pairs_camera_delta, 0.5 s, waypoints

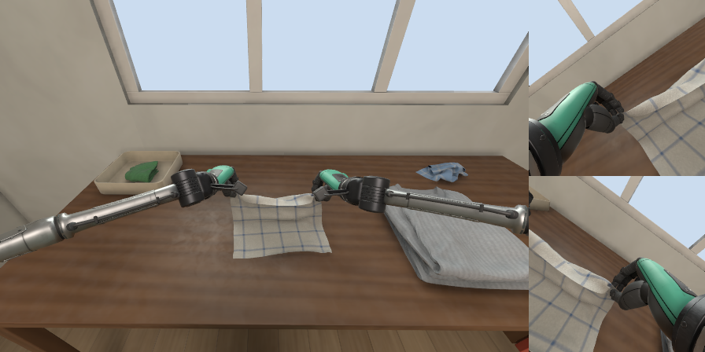R 159 60 650, -18 56 81, -13 -83 55, 0, tips 16 41 122, 21 56 124, 4 56 124, -13 52 122, -28 54 109. L -92 48 654, 18 56 81, -13 83 -55, 0, tips 16 -41 123, 21 -54 125, 4 -54 125, -13 -49 122, -28 -52 109. Base. Head 0 32. Camera 1368, 0 -81 -59

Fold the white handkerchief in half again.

R: position x=+0 y=-5 z=+63 rotation rx=+0.3 ry=+0.1 rz=+0.1 thumb thumb_x=+1 thumb_y=+8 thumb_z=-3 index index_x=+0 index_y=-5 index_z=-2 middle middle_x=+0 middle_y=-2 middle_z=-1 ring ring_x=+0 ring_y=+0 ring_z=+0 little little_x=+0 little_y=+0 little_z=+0 | L: position x=-1 y=-5 z=+63 rotation rx=+0.2 ry=+0.0 rz=-0.1 grip=+1 thumb thumb_x=+1 thumb_y=-11 thumb_z=-4 index index_x=-1 index_y=+7 index_z=-2 middle middle_x=+0 middle_y=+2 middle_z=-1 ring ring_x=+0 ring_y=+0 ring_z=+0 little little_x=+0 little_y=+0 little_z=+0 | base forward=+0 left=+0 turn_left=+0.0
